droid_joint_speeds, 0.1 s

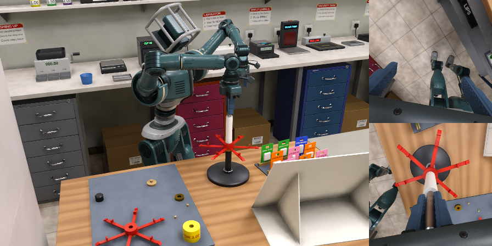R joints 138 35 -130 85 -52 87 166, 491 -234 323, -1 -1 -100, 76 -65 0, 14. L joints -20 127 31 129 -59 74 -129, 328 256 244, 0 0 -100, 0 -100 0, 110. Torso joints 489. Base. Camera 1074 -1482 907, -49 76 -42, 85 53 -3

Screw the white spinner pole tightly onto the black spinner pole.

[0.02, 0.00, -0.01, 0.03, -0.03, -0.01, 0.04, 1.00, 0.00, 0.00, 0.00, 0.00, 0.00, 0.00, 0.00, 0.00, 0.000, 0.000, 0.000, 0.00]
